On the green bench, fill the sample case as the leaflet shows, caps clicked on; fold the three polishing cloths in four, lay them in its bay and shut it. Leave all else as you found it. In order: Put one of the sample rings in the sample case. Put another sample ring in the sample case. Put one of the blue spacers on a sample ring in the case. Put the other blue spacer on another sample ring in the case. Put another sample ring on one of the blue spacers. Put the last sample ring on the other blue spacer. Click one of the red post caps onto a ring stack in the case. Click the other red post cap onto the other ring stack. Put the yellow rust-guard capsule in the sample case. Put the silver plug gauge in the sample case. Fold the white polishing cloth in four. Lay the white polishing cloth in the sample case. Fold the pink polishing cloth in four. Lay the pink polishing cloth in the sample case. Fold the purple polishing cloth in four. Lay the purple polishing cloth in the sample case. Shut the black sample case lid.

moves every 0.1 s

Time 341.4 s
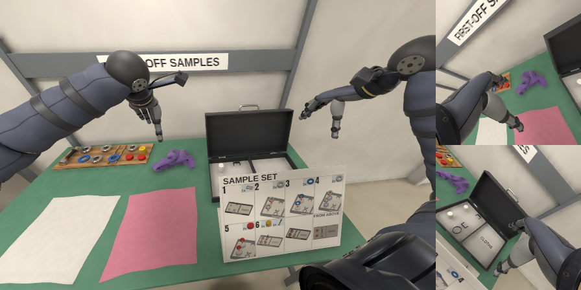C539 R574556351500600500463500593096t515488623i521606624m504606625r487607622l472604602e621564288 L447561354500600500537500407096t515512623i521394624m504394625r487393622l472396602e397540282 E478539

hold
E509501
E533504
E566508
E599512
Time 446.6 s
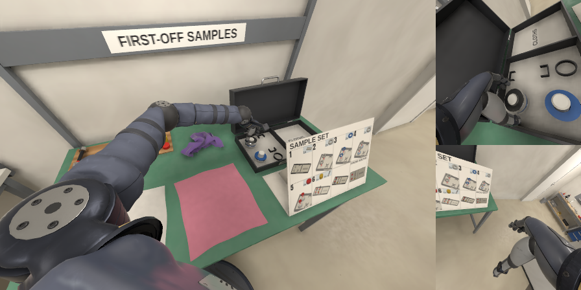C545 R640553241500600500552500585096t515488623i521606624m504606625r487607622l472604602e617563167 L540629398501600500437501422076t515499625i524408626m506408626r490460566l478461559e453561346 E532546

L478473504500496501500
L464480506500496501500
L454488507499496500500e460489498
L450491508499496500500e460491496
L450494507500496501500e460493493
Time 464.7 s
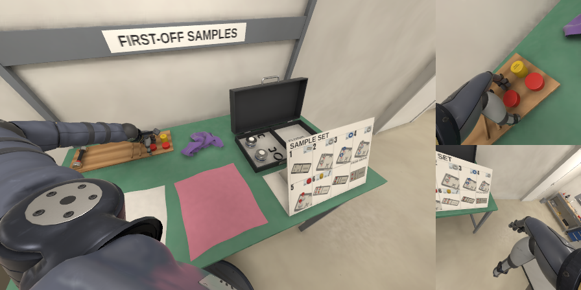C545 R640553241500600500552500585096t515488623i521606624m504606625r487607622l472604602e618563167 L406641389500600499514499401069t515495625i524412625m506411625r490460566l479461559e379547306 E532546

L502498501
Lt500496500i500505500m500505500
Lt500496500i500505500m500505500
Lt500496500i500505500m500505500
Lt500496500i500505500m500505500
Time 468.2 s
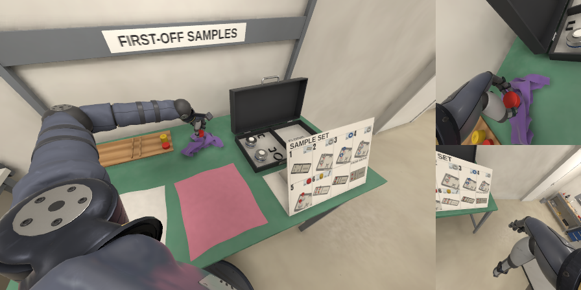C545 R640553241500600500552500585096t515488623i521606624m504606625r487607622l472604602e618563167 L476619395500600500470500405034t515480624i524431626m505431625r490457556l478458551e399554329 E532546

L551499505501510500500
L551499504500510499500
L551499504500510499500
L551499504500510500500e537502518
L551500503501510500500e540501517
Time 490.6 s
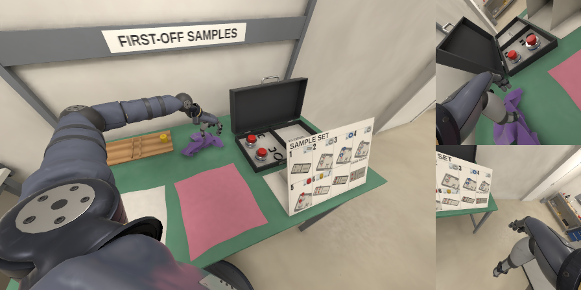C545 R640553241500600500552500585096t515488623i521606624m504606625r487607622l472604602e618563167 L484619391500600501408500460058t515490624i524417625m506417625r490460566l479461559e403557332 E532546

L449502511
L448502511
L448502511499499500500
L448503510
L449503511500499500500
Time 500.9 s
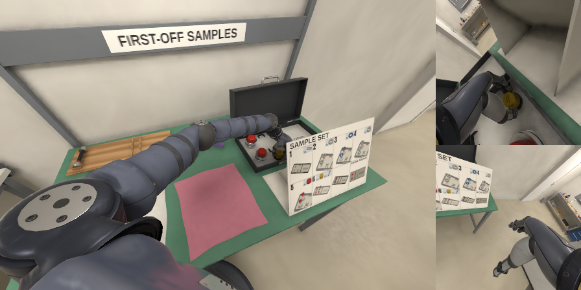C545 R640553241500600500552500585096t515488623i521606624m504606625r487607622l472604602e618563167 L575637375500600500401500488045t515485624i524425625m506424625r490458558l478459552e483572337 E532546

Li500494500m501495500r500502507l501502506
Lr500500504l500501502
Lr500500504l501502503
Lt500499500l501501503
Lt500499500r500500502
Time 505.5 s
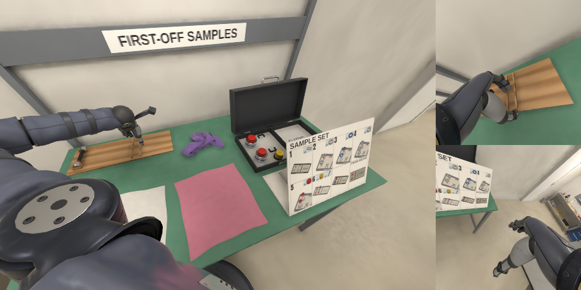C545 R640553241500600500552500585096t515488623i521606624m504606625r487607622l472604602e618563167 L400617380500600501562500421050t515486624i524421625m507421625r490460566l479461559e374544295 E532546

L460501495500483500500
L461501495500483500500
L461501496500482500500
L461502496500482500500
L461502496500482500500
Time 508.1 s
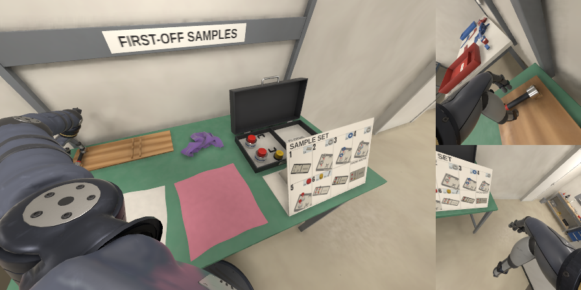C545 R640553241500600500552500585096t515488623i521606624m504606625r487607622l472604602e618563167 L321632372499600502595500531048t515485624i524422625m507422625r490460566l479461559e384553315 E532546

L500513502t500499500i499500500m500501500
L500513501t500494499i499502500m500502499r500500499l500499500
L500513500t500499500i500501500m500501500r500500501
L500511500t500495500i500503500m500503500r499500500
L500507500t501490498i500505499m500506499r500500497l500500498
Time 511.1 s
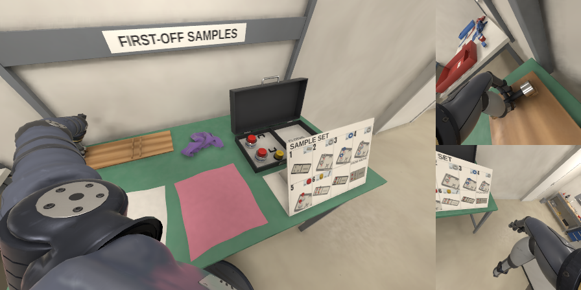C545 R640553241500600500552500585096t515488623i521606624m504606625r487607622l472604602e618563167 L321640372499600502595500531010t515467624i524442626m506442625r490459558l479460553e389559319 E532546

Lr500499499l500499499
L500498500499500500500
hold
L500494500r499499499l500499499
L501486499
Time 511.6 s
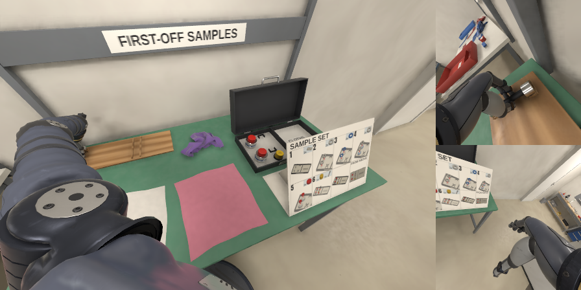C545 R640553241500600500552500585096t515488623i521606624m504606625r487607622l472604602e618563167 L321639372499600501595501531010t515467624i524442626m506442625r490458557l478459551e389559319 E532546

L503478498
L506471497500502499500
L515470496500504499500
L525472495500505500500
L533476496500506500500
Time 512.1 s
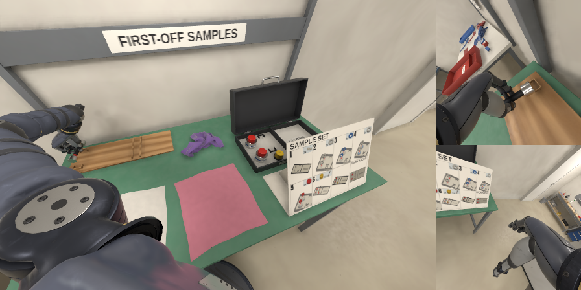C545 R640553241500600500552500585096t515488623i521606624m504606625r487607622l472604602e618563167 L329625371499600501597500526010t515467624i524442626m506441625r490458556l478459551e379548306 E532546

L537480496499506500500e486494473
L539484496499505499500e490497479
L540487496499505499500e493498484
L541490497499506499500
L541491498500507500500
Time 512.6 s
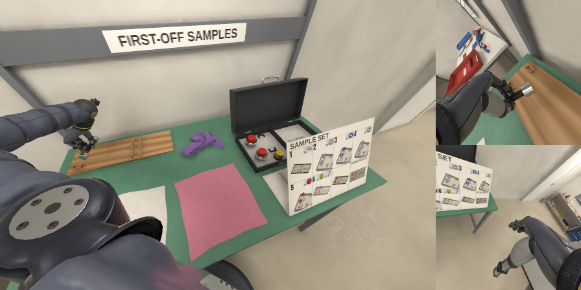C545 R640553241500600500552500585096t515488623i521606624m504606625r487607622l472604602e618563167 L350617369499600500599500515010t515467624i524442626m506442625r490458556l478459551e374546295 E532546

L541492498500506500500
L542493499500506499500
L542494500499506499500
L542494501499506499500
L542495502500506499500
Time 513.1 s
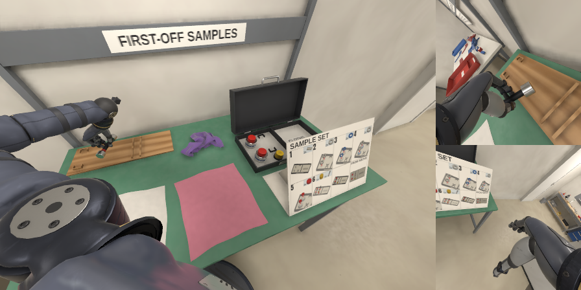C545 R640553241500600500552500585096t515488623i521606624m504606625r487607622l472604602e618563167 L373614369500600500600500504010t515467624i524442626m506441625r490458556l478459551e374545295 E532546

L542496502500506500500
L538497502499506500500
L534498503500505499500
L527498502500504499500
L520498502
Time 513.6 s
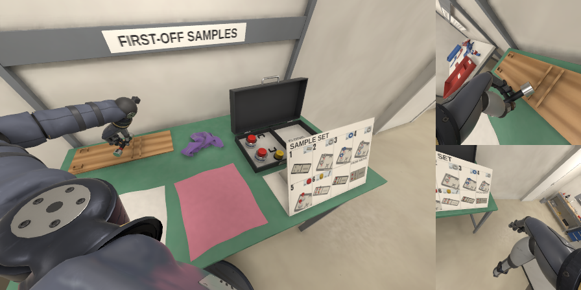C545 R640553241500600500552500585096t515488623i521606624m504606625r487607622l472604602e618563167 L390614370500600500600500494010t515467624i524442626m506441625r490458556l478459551e376546300 E532546

L512498501500501500500
L505499500500501500500t503477492i497515494r500499499
hold
hold
hold
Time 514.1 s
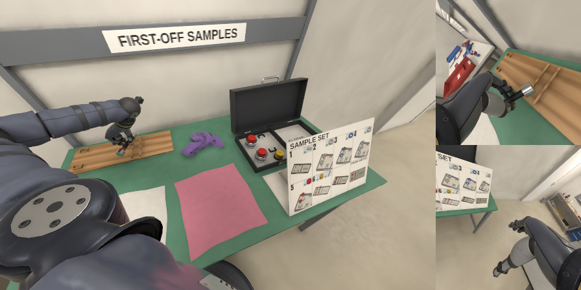C545 R640553241500600500552500585096t515488623i521606624m504606625r487607622l472604602e618563167 L392614370500600500600500493010t515467625i524442626m506442625r490457556l478459551e377546302 E532546

hold
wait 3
B500500497
B500500489
B500500477
R501500498 L502499500 B500500464
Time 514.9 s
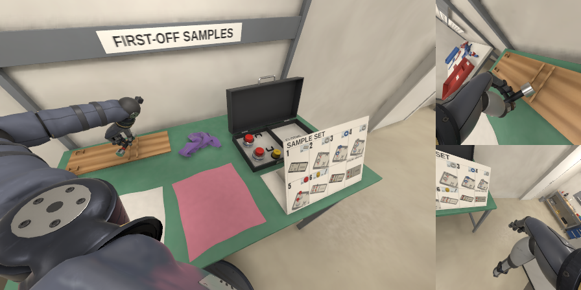C545 R640553241500600500552500585096t515488623i521606624m504606625r487607622l472604602e618563167 L392614370500600500600500493010t515467625i524442626m506442625r490457556l478459551e377546302 E532546

B500500453
L502498500 B500500443
B500500436
R501500498 L501498500 B500500430
B500500426
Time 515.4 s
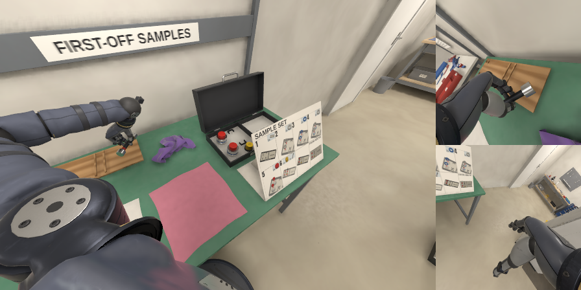C545 R640553241500600500552500585096t515488623i521606624m504606625r487607622l472604602e618563167 L393614371500600500600500493010t515467625i524442626m506442625r490457556l478459551e377546302 E532546

B500500423
L501498499 B500500423
R500500499 Lt504477491 B500500424
B500500428
B500500434
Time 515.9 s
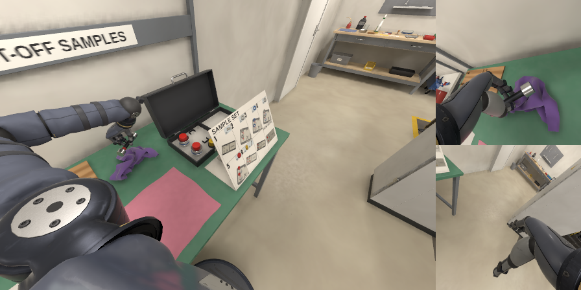C545 R640553241500600500552500585096t515488623i521606624m504606625r487607622l472604602e618563167 L393614371500600500600500493010t515467624i524442626m506442625r490457556l478459551e377546302 E532546

B500500442
B500500451
R500500500 L499499499 B500500461
R500500501 B500500472
L498499499 B500500485
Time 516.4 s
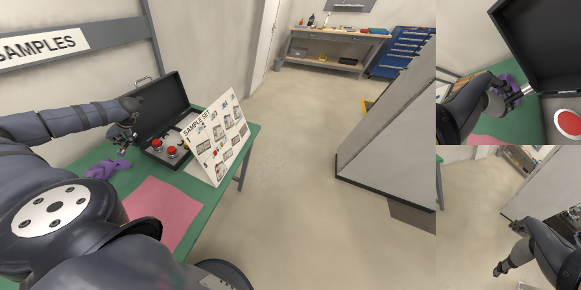C545 R640553241500600500552500585096t515488623i521606624m504606625r487607622l472604602e618563167 L393614370500600500600500493010t515467624i524442626m506442625r490457556l478459551e377546302 E532546

R499500501 L498499499 B504500496
B515500501
B528500501
B534500500
B529500500
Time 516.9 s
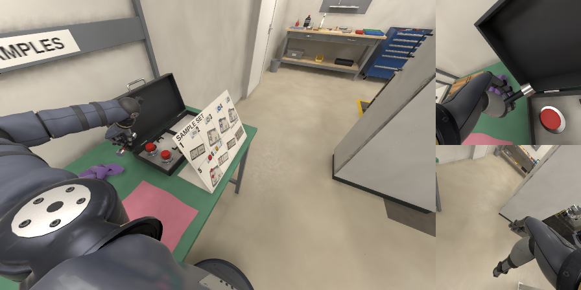C545 R640553241500600500552500585096t515488623i521606624m504606625r487607622l472604602e618563167 L392614370500600500600500493010t515467624i524442626m506442625r490457556l478459551e377546302 E532546

B515500500
hold
hold
hold
hold
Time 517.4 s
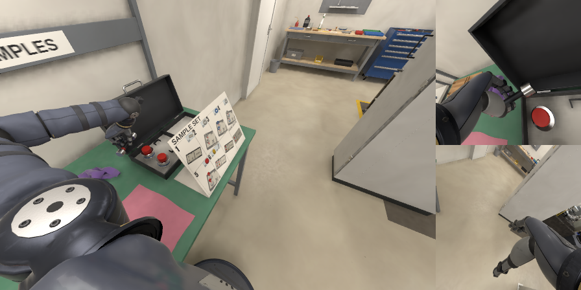C545 R640553241500600501552499585096t515488623i521606624m504606625r487607622l472604602e619563169 L393614371500600500600500493010t515467624i524442626m506442625r490457556l478459551e378546303 E532546

hold
hold
Li496516493
hold
hold
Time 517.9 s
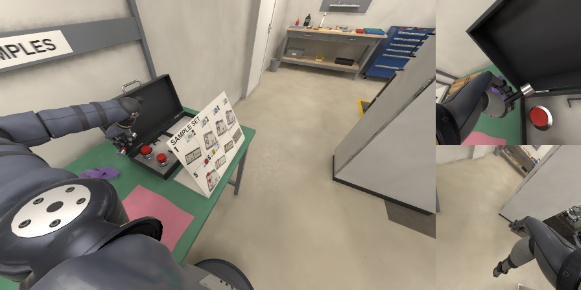C545 R640553241500600500552500585096t515488623i521606624m504606625r487607622l472604602e618563168 L393614370500600500600500493010t515467624i523442626m506442625r490457556l478459551e377546302 E532546

L504499502500498500500
L507499504500495500500
L509499505500492500500
L510499505500490499500i498515494m500509496
L511499506500488499500
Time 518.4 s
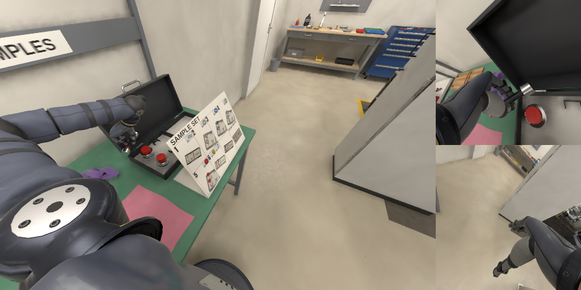C545 R640553241500600500552500585096t515488623i521606624m504606625r487607622l472604602e618563167 L396614372500600500600500504010t515467624i523443626m506442625r490457556l478459551e379547307 E532546

L513500507501487499500
L514500508501487499500
L513500508500487499500
L512501508500487499500
L512502508500487499500
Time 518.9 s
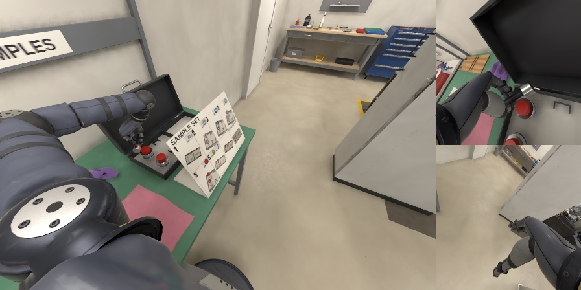C545 R640553241500600500552500585096t515488623i521606624m504606625r487607622l472604602e618563167 L403615377502600501596498529010t515467624i523443626m507442625r490457556l478459551e386550316 E532546

L512502508500487500500
L512502508500487500500
L511502508501487499500
L511502509501487499500
L511502509500487499500
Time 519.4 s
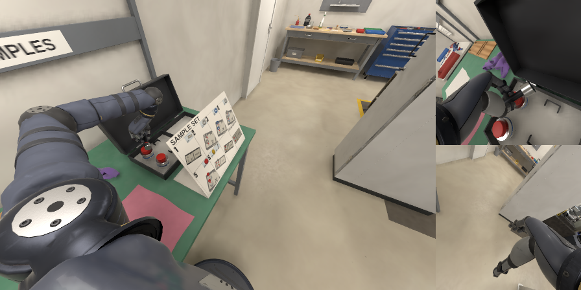C545 R640553241500600500552500585096t515488623i521606624m504606625r487607622l472604602e618563167 L409617381503600502586496551010t515467624i523443626m507442625r490457556l478459551e393552324 E532546

L511502509500487499500
L511503510501486499500
L511503511501487499500
L511503511501487499500
L511504511501487500500
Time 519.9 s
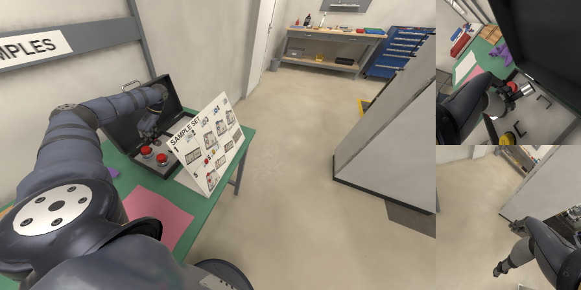C545 R640553241500600500552500585096t515488623i521606624m504606625r487607622l472604602e618563167 L415619387504600504570494571010t515467624i523443626m507442625r490457556l478459551e402555332 E532546

L511506511501487500500
L510507511501487500500e519503511
L508509509501487499500e518503511
L507511508501487499500
L505516505501491500500
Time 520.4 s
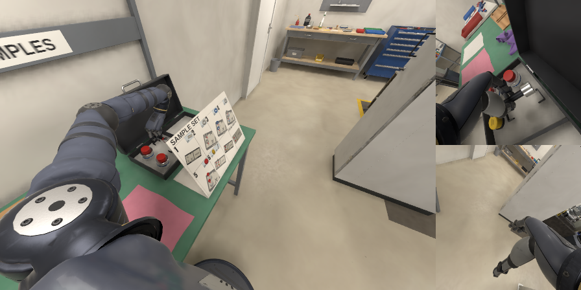C545 R640553241500600500552500585096t515488623i521606624m504606625r487607622l472604602e618563167 L420625393503600506550493586010t515467624i523443626m507442625r490457556l478459551e413558338 E532546

L504520503500495500500
L502518502
L501513501500499500500
L500506500
hold
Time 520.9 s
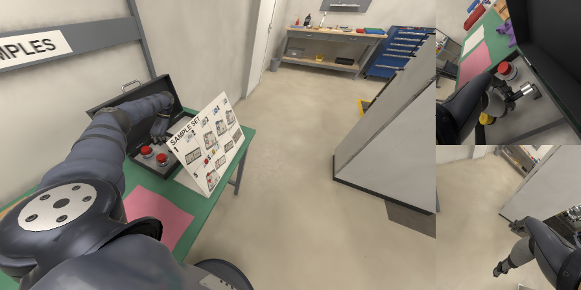C545 R640553241500600500552500585096t515488623i521606624m504606625r487607622l472604602e618563167 L421634394503600506546493589010t515467624i523443626m507442625r490457556l478459551e418563339 E532546

hold
hold
hold
L500500500
hold
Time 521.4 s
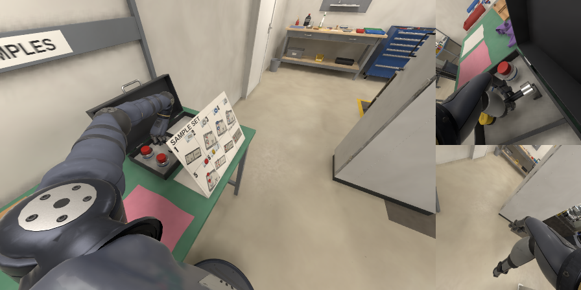C545 R640553241500600500552500585096t515488623i521606624m504606625r487607622l472604602e618563167 L421634394503600506546493589010t515467624i523443626m507442625r490457556l478459551e418563339 E532546

L500501500
L499502500501500501500
L499503500
L499503499
L500503499
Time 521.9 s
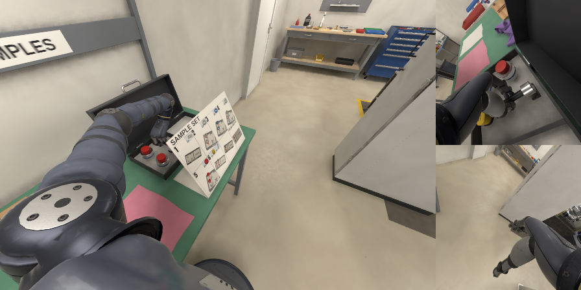C545 R640553241500600500552500585096t515488623i521606624m504606625r487607622l472604602e618563167 L420636394502600507546493589010t515467624i523443626m507442625r490457556l478459551e418564339 E532546

L500503500
L500503500
L500503499
L500503499
L501503500
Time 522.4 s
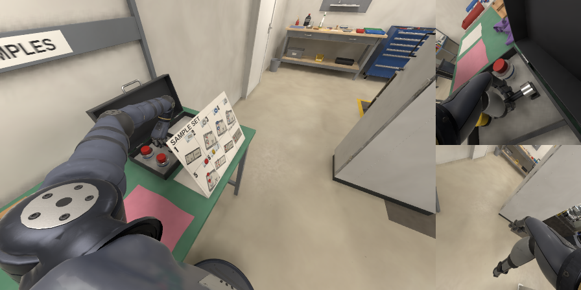C545 R640553241500600500552500585096t515488623i521606624m504606625r487607622l472604602e618563167 L420639394502600507546493589010t515467624i523443626m507442625r490457556l478459551e419565339 E532546

L501503500
L500503500
L500502500
L500502499
L500501499
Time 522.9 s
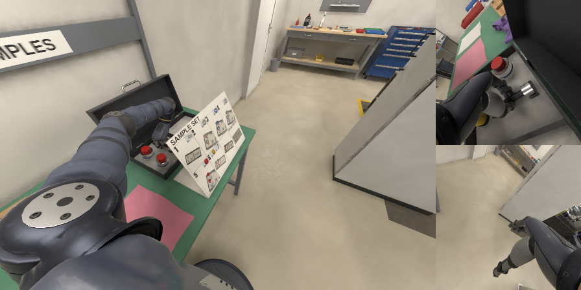C545 R640553241500600500552500585096t515488623i521606624m504606625r487607622l472604602e618563167 L420641394502600507546493589010t515467624i523443626m507442625r490457556l478459551e421566340 E532546

L500500499
hold
L500500500
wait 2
L500501500t503482494i498511496m499507497
Lt501494499i499504499m500502499
Lt500501500i500499500m500499500
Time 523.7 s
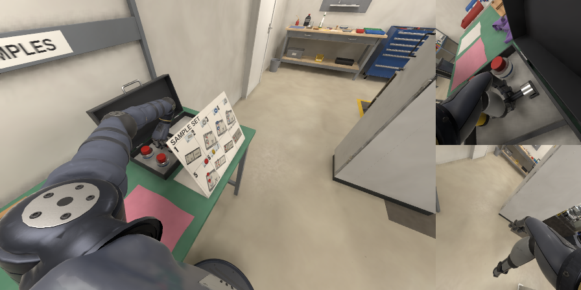C545 R640553241500600500552500585096t515488623i521606624m504606625r487607622l472604602e618563167 L420641395502600507546493589011t515468625i523442626m507442625r490457556l478459551e421566340 E532546

Lt500502500i500498500m500498500
Lt500503500i500497500m500497500
Lt500504500i500496500m500496500
Lt500511500i500487500m500488500r500501504l500500503
Lt500508500l500501503
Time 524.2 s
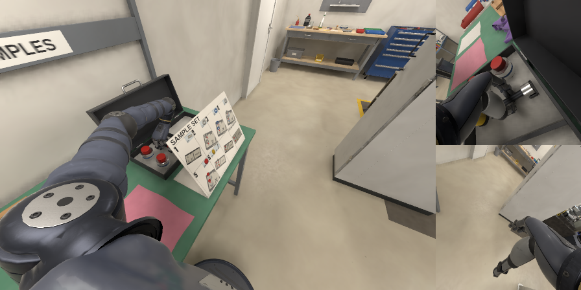C545 R640553241500600500552500585096t515488623i521606624m504606625r487607622l472604602e618563167 L420641394502600507546493589022t515473625i523436626m507436625r490458556l478459551e421566340 E532546

Lr500502507l501502506
Lr500501504l501501504
Ll500500503
Lr500500502l500500502
Lr500500502
Lr500500502
Lr500500502l501500501
hold
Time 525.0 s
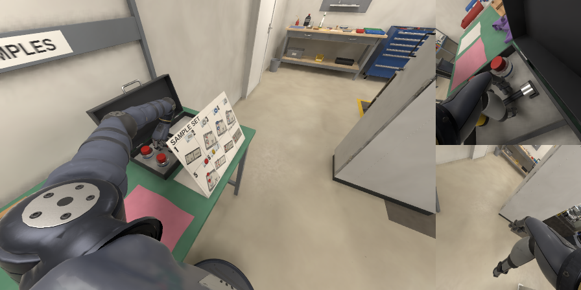C545 R640553241500600500552500585096t515488623i521606624m504606625r487607622l472604602e618563167 L420641394502600507546493589036t515479625i523428626m507428625r490459565l479460559e421566340 E532546

hold
R500498500 L500498499l500501501
R500492500e500492500 L500492499e500491500
R500485500e500485500 L499485500e501483501
R500478499e500479500 L499478500e500478501
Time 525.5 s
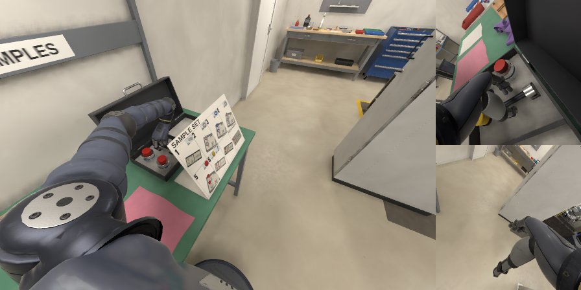C545 R640553241500600500552500585096t515488623i521606624m504606625r487607622l472604602e618564167 L420641394502600507546493589036t515479625i523428626m507428625r490459566l478461560e421567340 E532546

R500474499e501474500 L500473500e497476500
R500475500e501475500 L500475500e498477500
R499480500e500480500 L500480500e500481500
R500481500e500481500 L500482500e501482500
R500481500e500481500 L500481500e501481500
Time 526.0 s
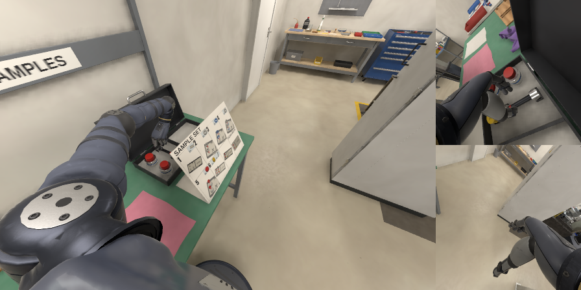C545 R640551241500600500552500585096t515488623i521606624m504606625r487607622l472604602e618562167 L420639394502600507546493589036t515479625i523428626m507428625r490459566l478461560e420566340 E532546

R500479500e500479500 L500479500e500479500
R500479500e500479500 L500479499e500479500
R500484500e499484500 L500483500e502480500
R500491500e499492500 L500491500e503488501
hold
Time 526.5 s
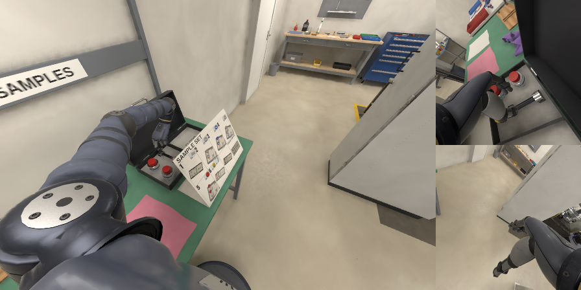C545 R640553241500600500552500585096t515488623i521606624m504606625r487607622l472604602e618563167 L420641394502600507546493589036t515479625i523428626m507428625r490459566l478461560e421566340 E532546

hold
hold
hold
hold
L499499497500503500500
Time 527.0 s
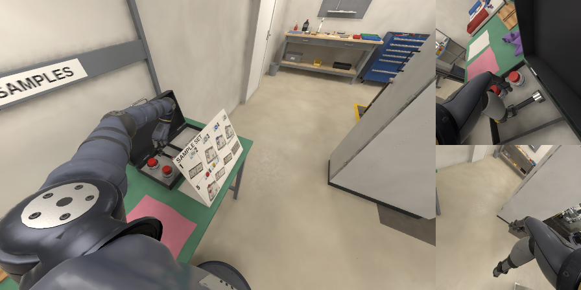C545 R640553241500600500552500585096t515488623i521606624m504606625r487607622l472604602e618563167 L420641394502600507546493588036t515479625i523428626m507428625r490459566l478461560e421566340 E532546

R500500500 L498498495500507501500
L497497492499510501500
L497496490499513501500
L496496488499515501500
L496496487499517501500
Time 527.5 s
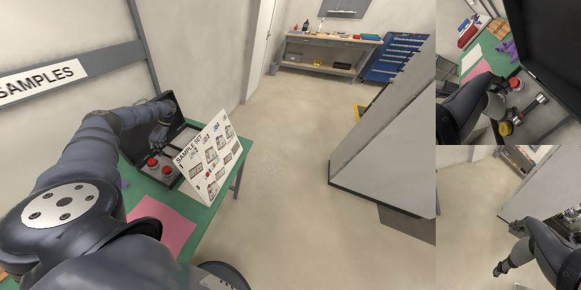C545 R640553241500600500552500585096t515488623i521606624m504606625r487607622l472604602e618563167 L419639389502600505565495576036t515479625i523428626m507428625r490459566l478461560e412563337 E532546

L496496487499518500500
L496496487499517500500
L496496487499517501500
L496496487499517501500
L496496487499517501500
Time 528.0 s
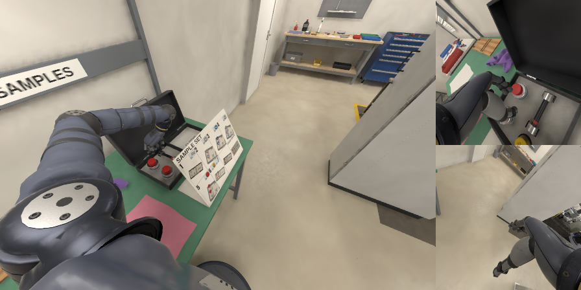C545 R640553241500600500552500585096t515488623i521606624m504606625r487607622l472604602e618563167 L416637382502600503586497550036t515479625i523428626m507428625r490459566l478461560e401559331 E532546

L496496487499517501500
L496496487499518501500
L496497487499518501500
L495497487499517501500
L495498487499517501500
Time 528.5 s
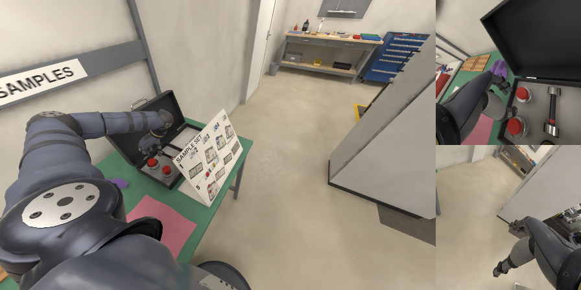C545 R640553241500600500552500585096t515488623i521606624m504606625r487607622l472604602e618563167 L414635375500600501598499519036t515479625i523428626m507428625r490459566l478461560e393556324 E532546

L496498486499517501500
L496497486499517500500
L496497487500518500500
L495497487500518500500
L495498487500517500500
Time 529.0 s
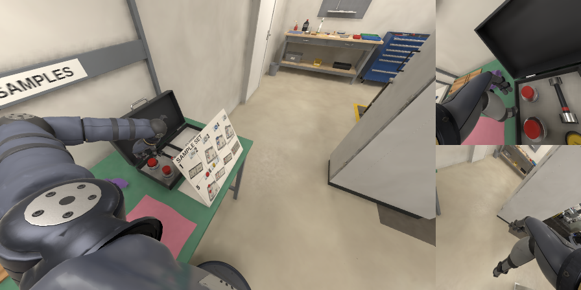C545 R640553241500600500552500585096t515488623i521606624m504606625r487607622l472604602e618563167 L412634368500600500599500486036t515479625i523428626m507428625r490459566l478461560e385552315 E532546

L495498487500517500500
L496498486500517500500
L496498486500517500500
L495498487500517500500
L495498487500518500500
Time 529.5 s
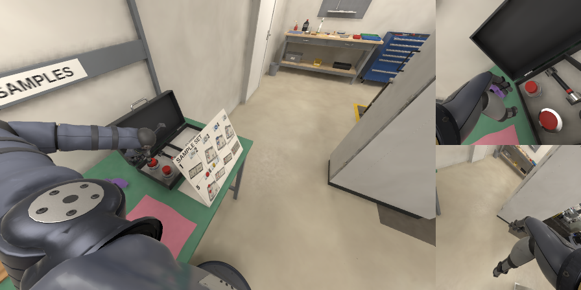C545 R640553241500600500552500585096t515488623i521606624m504606625r487607622l472604602e618563167 L409633360500600500589500455036t515479625i523428626m507428625r490459566l478461560e378546305 E532546

L495498487500518500500e488491477
L495498486500517499500
L496498486500517499500
L495499486500517500500
L495498487500518500500
